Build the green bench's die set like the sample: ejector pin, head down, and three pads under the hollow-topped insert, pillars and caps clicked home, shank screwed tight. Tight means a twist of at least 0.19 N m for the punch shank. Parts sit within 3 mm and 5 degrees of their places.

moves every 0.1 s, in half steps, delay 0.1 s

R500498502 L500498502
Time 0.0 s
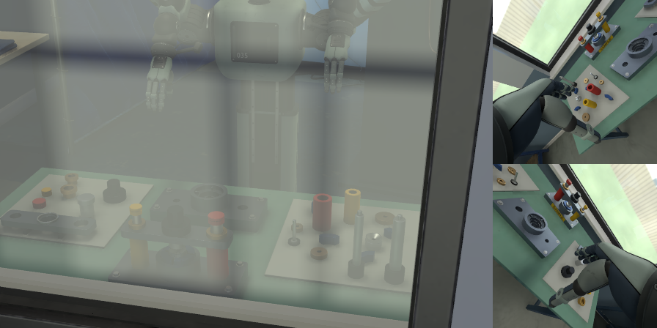C524 R447654689500600500479500402081t513490603i518589604m503590605r489590602e419575766 L554637670500600500520500598081t513510603i518411604m503411605r489410602e606581741

B503500500
B510500499
B520501498
B530502498
B538502497
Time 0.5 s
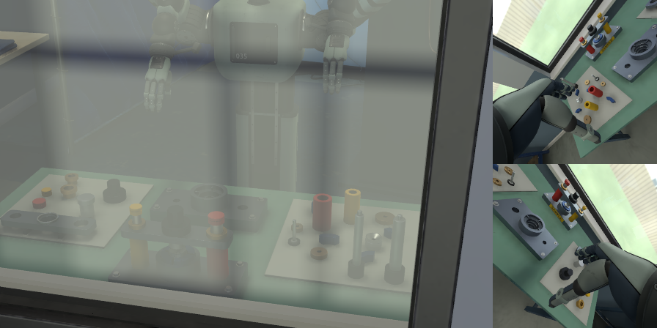C524 R446653685500600499479499402081t513490603i518589604m503590605r489590602e419575762 L552636665500600500520500598081t513510603i518411604m503411605r489410602e605581736

B545502496
B549502496
B551502496
B552502496
B550502496
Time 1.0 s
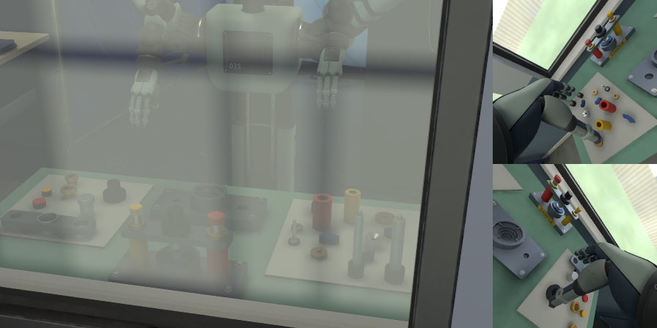C524 R440654659500600500477500403081t513490603i518589604m503590605r489590602e414575739 L546637638500600500522500598081t513510603i518411604m503411605r489410602e600581711

B546502496
B540502497
B533502498
B524501498
B514500499
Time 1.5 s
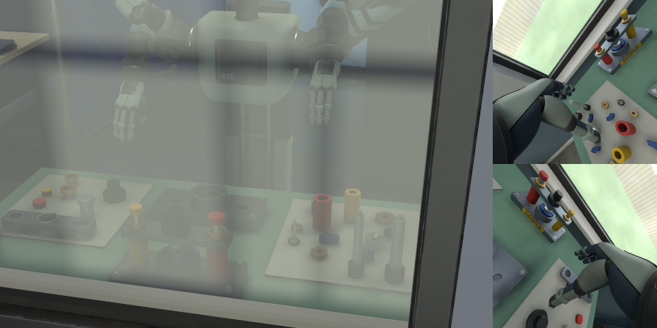C524 R434654637500600500476500403081t513490603i518589604m503590605r489590602e409575716 L540637614500600501523499597081t513510603i518411604m503411605r489410602e595581685

hold
R499498508
hold
hold
hold
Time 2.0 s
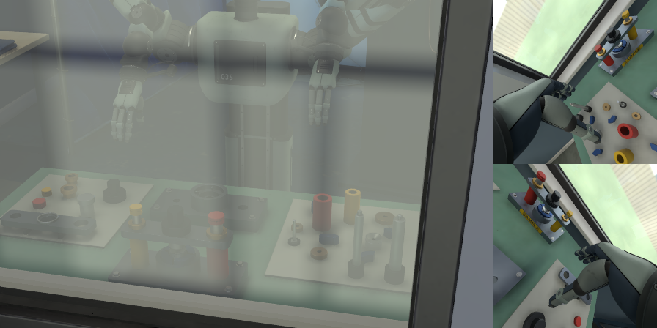C524 R434653638500600499476499403081t513490603i518589604m503590605r489590602e409575715 L540636615500600500523500597081t513510603i518411604m503411605r489410602e594581684

hold
hold
hold
hold
hold
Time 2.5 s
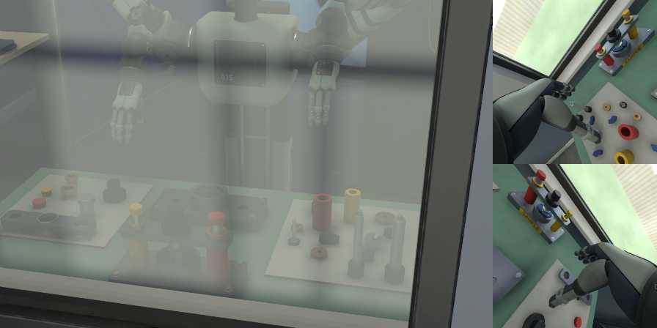C524 R434654637500600500476500403081t513490603i518589604m503590605r489590602e409575715 L540636614500600500523500597081t513510603i518411604m503411605r489410602e594581684

Li501500500r500513501
Li502500500m501500500r500537494
R500500502 Lm502500500r502552471
Lr502539456
Lr502518465
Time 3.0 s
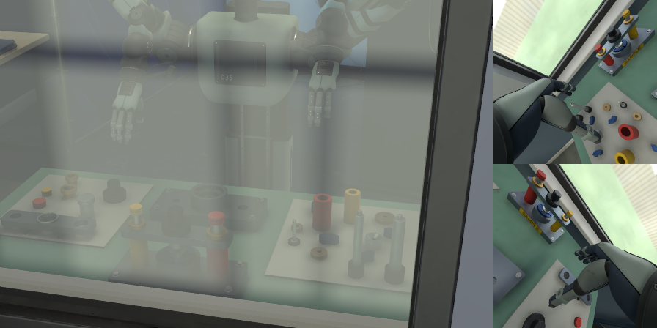C524 R434654637500600500476500403081t513490603i518589604m503590605r489590602e409575715 L540637614500600500523500597081t513510603i520411604m505411605r490459585e594581684

hold
Lr500501494
Lr500499496
Lr500499497
Ri501500500r500487501
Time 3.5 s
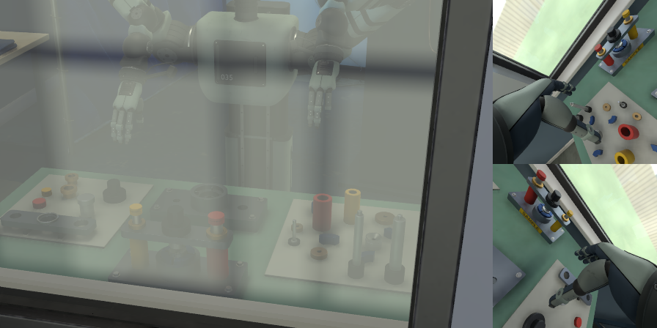C524 R434654637500600500476500403081t513490603i518589604m503590605r489590602e409575715 L540637614500600500523500597081t513511603i520411604m505411605r491466556e594581684

Ri502500500m501500500r500463494
Rm502500500r502448471
Rr502460456
Rr502484464
Rr501497484
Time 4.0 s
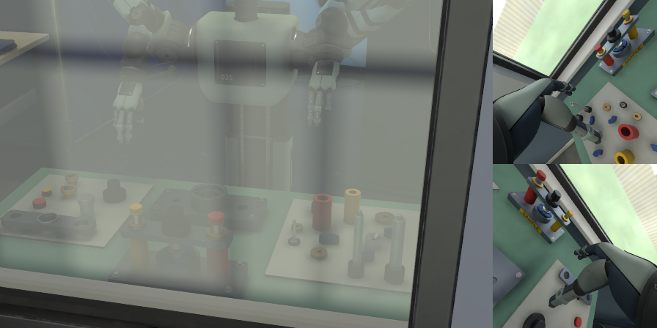C524 R434654637500600500476500403081t513490603i520589604m505590605r491534562e409575715 L540637614500600500523500597081t513511603i520411604m505411605r491466556e594581684

Rr500499494
Rr500500496 L500500502t500499500i500504501m500501500
R493500507500494500500 L496510499t500496501i500507501m500504500
R486504514500486500500 L492522497t500493501i500510501m500508500
R478506523500476500500 L487542492t500491501i500510500m500510500
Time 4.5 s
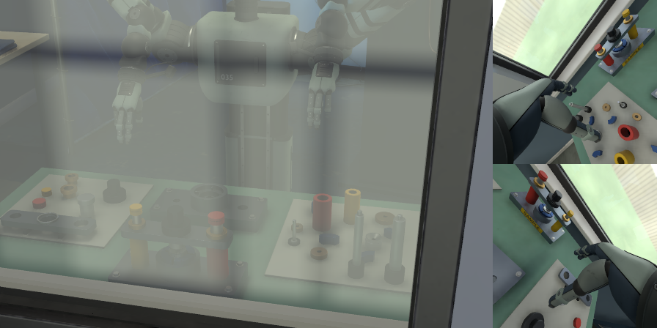C524 R432654638500600500481500402081t513489603i520589604m505590605r492534555e406576716 L540639613500600500523500597077t513507604i520419606m505415605r491466556e594582682

R473508530500466500500 L483560490t500489500i500510500m500511500
R469510534500456498500 L478580485t500489500i500510500m500511500
R469512536500448498500 L475592480t500489500i500510500m500511500
R467514536500444500500 L475600478t500489500i500504500m500511500
R467516534500442500500 L475600478t500495500i500504500m500505500
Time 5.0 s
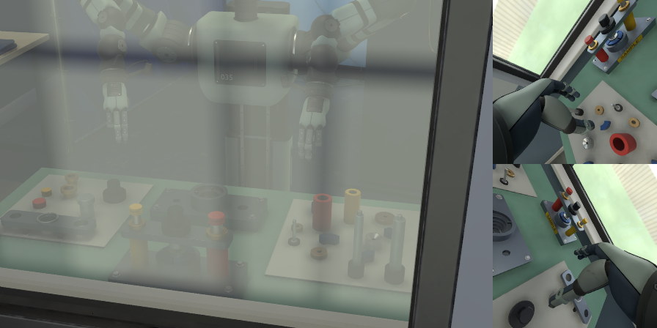C524 R424658646500600500523500403081t513489603i520589604m505590605r492534555e390586730 L534661608500600501523499597045t513490605i520433606m505432605r491466556e589588672

R471518532500446500500 L477596480t500496500m500504500e471544447
R473520530500450500500 L480590483t500499500
R476520527500458500500 L486574488t500492499i500505499m500505499r500500498
R480522523500466500500 L489558490t500499500i500501500m500501500r501500500
R487520518500480500500 L493540495m500499500r500500501
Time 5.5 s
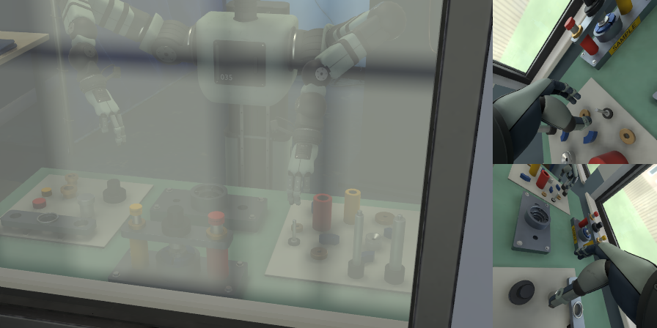C524 R417663653500600500561500421081t513489603i520589604m505590605r492534555e383595737 L529683603501600500523499597033t513483604i520438605m505438605r492466555e582597661

R494518513500492500500 L496528499r500500501
R497510506500498502500 L500516502t500501500
R500506502 L502508502
R502502502
hold
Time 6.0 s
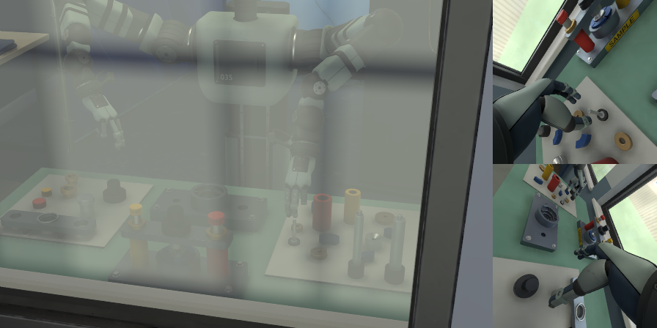C524 R416667655500600500564500423081t513489603i520589604m505590605r492534555e383596737 L528688603500600500523500597037t513486604i520437606m505436605r492466556e581600659

hold
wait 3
R503496505 L504498503
hold
hold
hold
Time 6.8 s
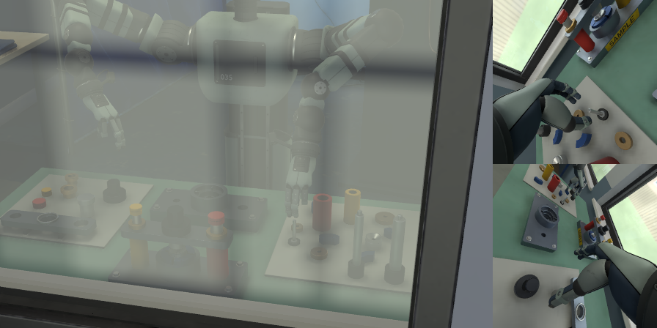C524 R416666655500600500564500423081t513489603i520589604m505590605r492534555e383596737 L528687603500600500523500597037t513486604i520437606m505436605r492466556e581600659

L502514502t500499500i500502500m500501500
L504530503t500495500i500505500m500504500
L504536503498502500500i500506500m500505500
L502534500t500495500i500506500m500505500
L502528502t500496500i500506500m500505500
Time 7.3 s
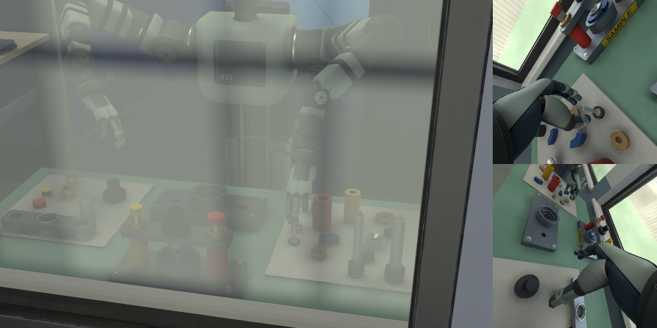C524 R416666655500600500564500423081t513489603i520589604m505590605r492534555e383596737 L529694603501600500523500597028t513481604i520442606m505440605r492466556e581602658

L502520502t500496500i500506500m500505500
L502512502t500496500i500506500m500505500
L502508502t500496500i500506500m500505500
Lt500496500i500506500m500505500
Lt500495500i500506500m500505500
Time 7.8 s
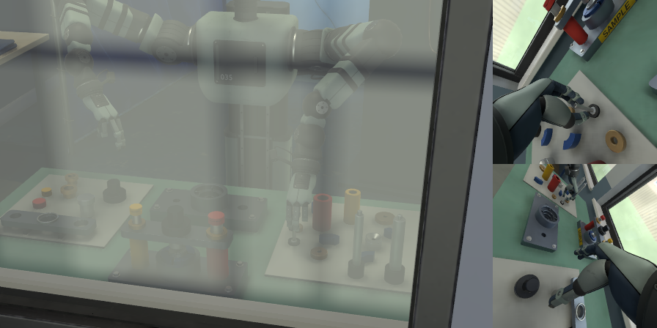C524 R416666655500600500564500423081t513489603i520589604m505590605r492534555e383596737 L529698603500600499523500597013t513475605i520452606m505448605r492466556e580605656

L500500502t500495500i500507499m500505500
Lt500495500m500505500
Lt500495500m500505500
Lt500495500i500501500m500505500
Lt500497499m500501499
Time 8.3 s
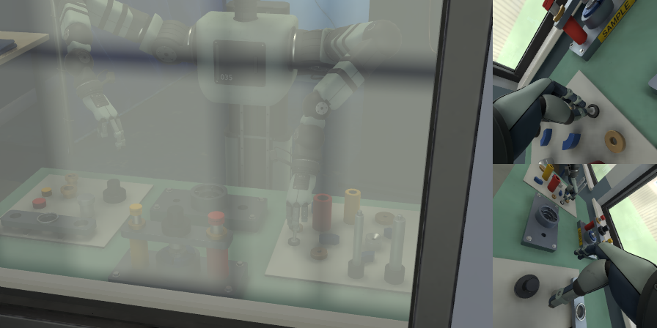C524 R416666655500600500564500423081t513489603i520589604m505590605r492534555e383596737 L529698603500600499524500597001t513470605i520458605m505454606r492466556e580605656

Lt500494497i499502499m500502497r500500498
hold
Lt500494498i499503499m500505498r500500497
L502496502t499495499i500502500
L502492502t499496500r500500498
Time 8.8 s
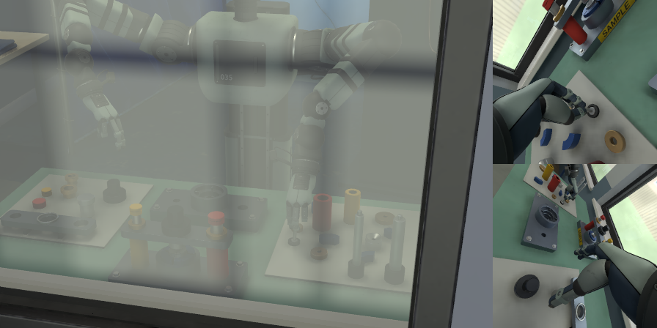C524 R416666655500600500564500423081t513489603i520589604m505590605r492534555e383596737 L529698603501600500524500597000t513468604i519459605m506454605r492466553e580605656

L502484502m499504499r500499498
L499470504500502502500t500495499
L493458509500504502500
L473454522500510500500e497480508
L452456539500520498500
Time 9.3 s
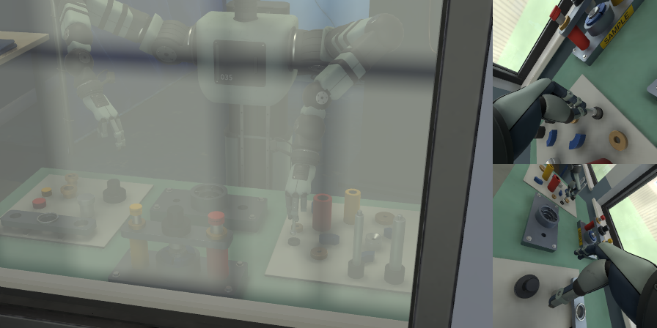C524 R416666655500600500564500423081t513489603i520589604m505590605r492534555e383596737 L527691605500600499526501597000t513469605i520460605m505454606r492465551e581602658

L436460551500528500500
L427462558500532500500
L425468560502534500500
L425472560502536500500t499495498m500505498
L425476560500536500500
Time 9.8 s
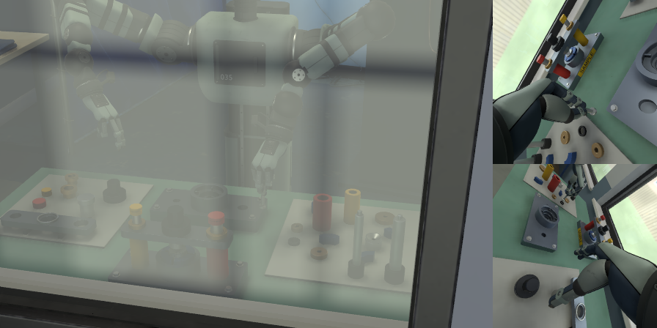C524 R416666655500600500564500423081t513489603i520589604m505590605r492534555e383596737 L509682618500600500551500586000t513468605i520460605m505454606r492465551e576595660

L425480560500536500500t499495498
L422482562500536500500m500505497e459492492
L422486563500534500500r500500499
L426494562502526500500
L436500553502520502500t499494498
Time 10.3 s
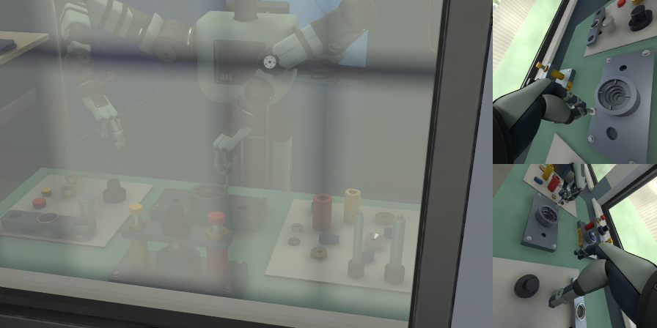C524 R416666655500600500564500423081t513489603i520589604m505590605r492534555e383596737 L487677634501600500576500565000t513468604i520460605m505455606r492465550e565591659

L454516538
L472532524
L490536513
L499532504
L504524501
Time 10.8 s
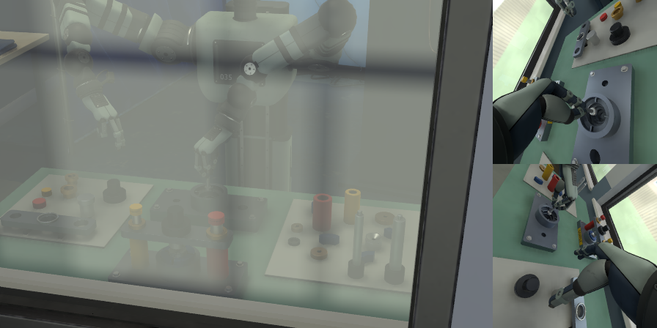C524 R416666655500600500564500423081t513489603i520589604m505590605r492534555e383596737 L478685641500600500580500560000t514468604i520460605m505455606r492465550e553594656

L504514501
L502508502
L502504502
Lt498494498i500499500
hold
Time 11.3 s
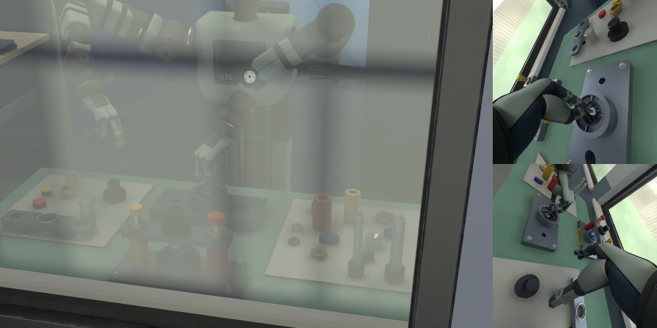C524 R416666655500600500564500423081t513489603i520589604m505590605r492534555e383596737 L478687641500600500580500560000t513468604i519460605m505455606r492465550e553595655

hold
hold
L502498500496500499500
L502498500492500497500
L504500501492500497500
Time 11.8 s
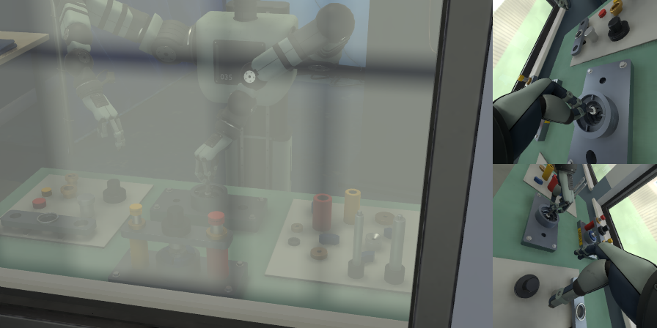C524 R416666655500600500564500423081t513489603i520589604m505590605r492534555e383596737 L478687641500600498580501560000t513468604i519462604m505454606r492465550e552595655

L504500501492500497500
L504500501494500497500
L502498500496500499500
hold
hold
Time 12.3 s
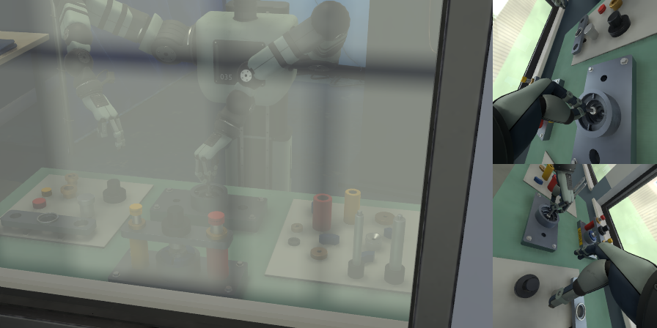C524 R416666655500600500564500423081t513489603i520589604m505590605r492534555e383596737 L478687640503600493580502560000t513468604i519462604m505454606r492465550e550594655

L502504502495500495500
L499510504491500491500
L499518504493500493500
L502524502e492524489
L504528501e496528487
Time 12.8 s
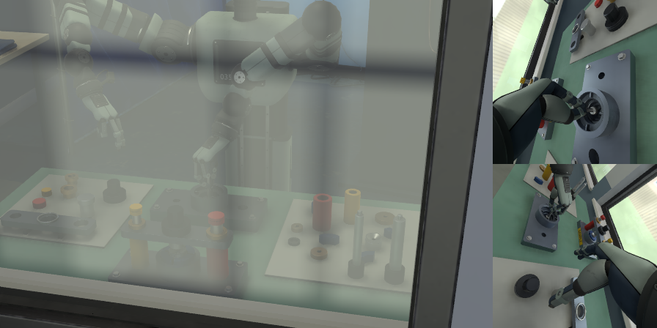C524 R416666655500600500564500423081t513489603i520589604m505590605r492534555e383596737 L478690641507599489580501560000t513468604i519462604m505454606r492465550e545594656

L504524501
L502520502
L502516502
L502512502
L502506502
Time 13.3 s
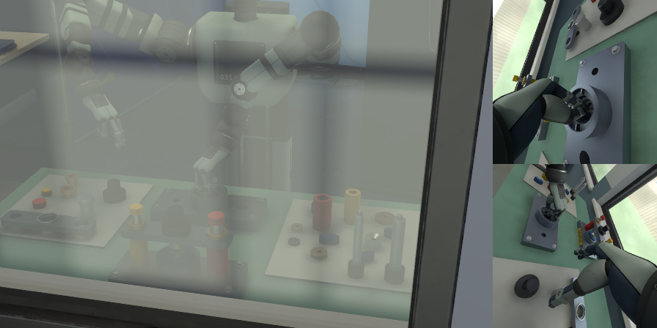C524 R416666655500600500564500423081t513489603i520589604m505590605r492534555e383596737 L478696640507599489580501560000t513468604i519462604m505454606r492465550e544599653

L502504500
hold
hold
hold
Lt499497499i500499500m500503498
L504500503t500501500i500499500m500501500
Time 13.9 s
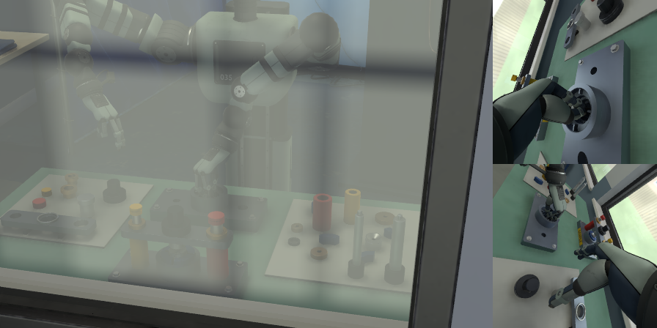C524 R416666655500600500564500423081t513489603i520589604m505590605r492534555e383596737 L478697640507599489580501560000t513468604i519461604m505454606r492465550e543600653

Lm500499500
hold
Lt500500499i501497502m500499500
Lt500501500i501496502m500499500
Lt500504500i501491502m500495500
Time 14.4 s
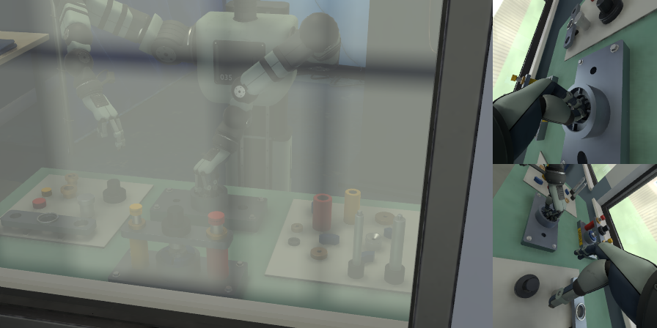C524 R416666655500600500564500423081t513489603i520589604m505590605r492534555e383596737 L478697640507599489580501560000t512470604i519462604m506453606r492465550e543600653

Lt500505500i501485500m500493499r500501503
Li500489500m500495499r500501504
Lt500501500i500493500m500499500r500501504
Lr500500503
hold
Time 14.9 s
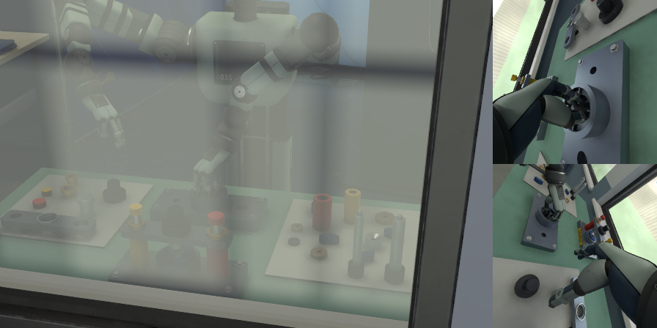C524 R416666655500600500564500423081t513489603i520589604m505590605r492534555e383596737 L478697640507599489580501560015t512475604i519448605m506447605r492466554e543600653

hold
hold
L502484502t500503500i500496500m500496500
L504470501t500507500i500493500m500493500
L512454498500496502500t500510500i500490500m500490500
L525446492502490502500t500511500i500489500m500489500
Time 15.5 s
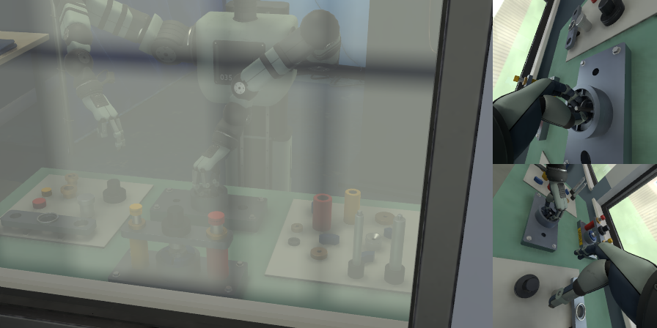C524 R416666655500600500564500423081t513489603i520589604m505590605r492534555e383596737 L479693640507599489580501560024t512479604i519443605m506442606r492466555e546596655

L550460479502478502500t500511500i500489500m500489500
L571480470504468503500t500509500i500492500m500492500
L580494467504464503500e552498502
L575500468504464503500
L569504470504464503500
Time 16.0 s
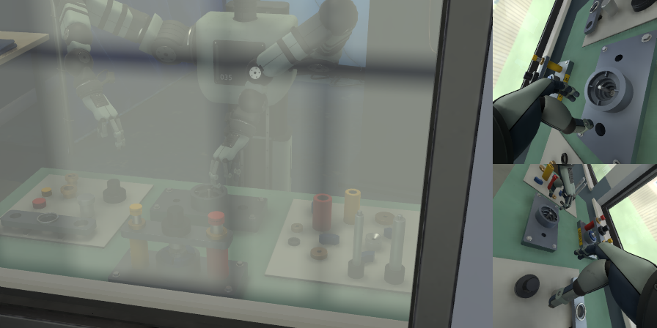C524 R416666655500600500564500423081t513489603i520589604m505590605r492534555e383596737 L492686635507600493565501576050t512492605i520430605m506430606r492466555e556592657

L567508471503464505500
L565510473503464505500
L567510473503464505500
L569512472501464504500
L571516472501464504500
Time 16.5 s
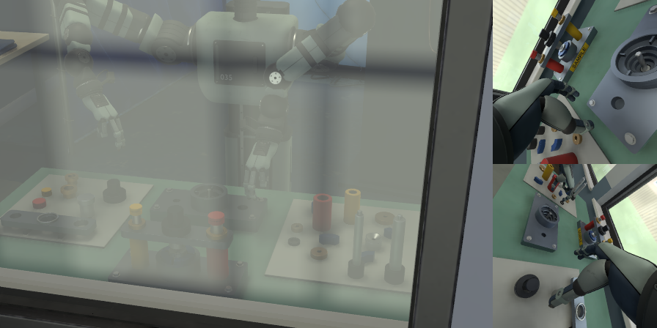C524 R416666655500600500564500423081t513489603i520589604m505590605r492534555e383596737 L512689626504600499533500594051t512493604i520429605m506429606r492466555e567593658

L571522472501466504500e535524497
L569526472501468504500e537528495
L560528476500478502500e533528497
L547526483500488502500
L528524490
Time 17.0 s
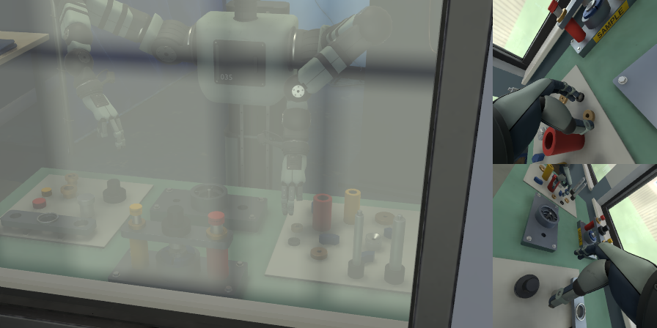C524 R416666655500600500564500423081t513489603i520589604m505590605r492534555e383596737 L527695620501600500508500600051t512493604i520429605m506429606r492466555e575598657

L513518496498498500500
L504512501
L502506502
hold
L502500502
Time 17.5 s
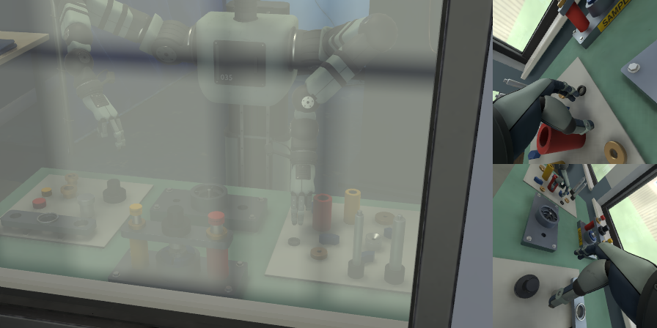C524 R416666655500600500564500423081t513489603i520589604m505590605r492534555e383596737 L531700618500600500506500600051t512493604i520429605m506429606r492466555e577602657

hold
hold
L502486502500502500500
L501474508500504500500
L504466527500508500500
L507466548500514500500
